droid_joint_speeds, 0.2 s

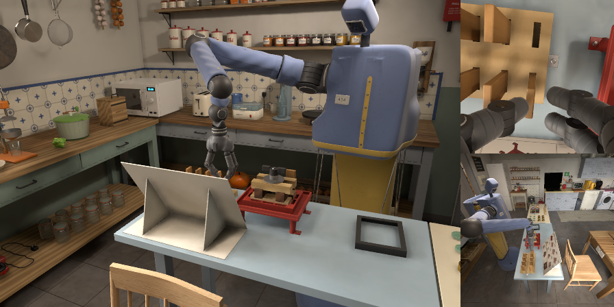R joints 121 54 -129 119 -70 9 48, 652 -365 979, 0 1 -100, -22 98 1, 17, tips 0 -20 176, 15 19 178, -15 19 178. Torso joints 711. Base. Camera 1665 417 1520, -76 -55 -33, -58 81 -3

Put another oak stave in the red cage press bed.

[-0.12, 0.01, -0.02, -0.06, 0.04, -0.09, 0.07, 0.89, 0.000, 0.000, 0.000, 0.000, 0.000, 0.000, 0.000, 0.000, 0.000, 0.000, 0.000, 0.000, 0.00]
